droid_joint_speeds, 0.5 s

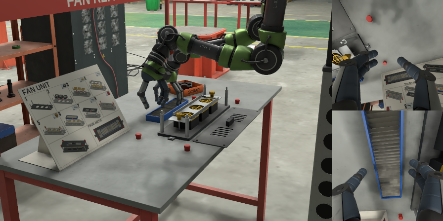R joints -21 21 57 -21 -42 -148, 617 -38 60, 0 0 -100, -100 0 0, 95, tips 0 -57 145, 12 56 147, -12 55 147. L joints 9 -3 107 -32 -81 -126, 470 345 177, 0 0 -100, 42 91 0, 43, tips 0 31 145, 12 -30 147, -12 -30 147. Torso joints 836. Base. Camera -261 1616 647, 45 -83 -32, -88 -47 -1

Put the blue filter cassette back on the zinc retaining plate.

[0.00, 0.04, -0.19, -0.05, 0.16, 0.06, 0.24, 0.000, 0.000, 0.000, 0.000, 0.000, 0.000, 0.000, 0.000, 0.000, 0.00, 0.00, 0.00, 0.00, 0.00, 0.00, 0.65, 0.000, 0.000, 0.000, 0.000, 0.000, 0.000, 0.000, 0.000, 0.000, 0.000, 0.000, 0.000, 0.000]
